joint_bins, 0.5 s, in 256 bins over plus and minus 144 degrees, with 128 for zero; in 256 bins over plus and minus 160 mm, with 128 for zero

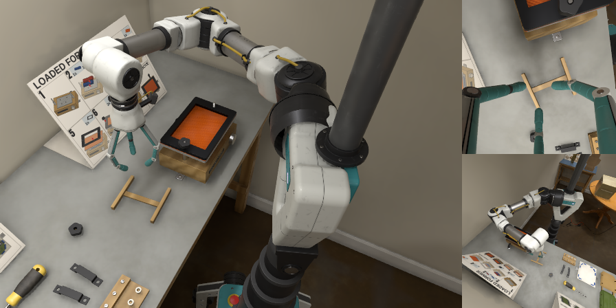R joints 76 56 -69 116 -94 101 125, 420 -194 133, -1 1 -100, -40 92 1, 51, tips 0 -32 199, 28 15 200, -28 16 199. Torso joints 350. Base. Camera 186 442 930, -2 -66 -75, -99 -7 9

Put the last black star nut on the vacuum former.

129 112 123 111 122 125 94 75 128 128 128 128 128 128 128 128 128 128 128 128 128
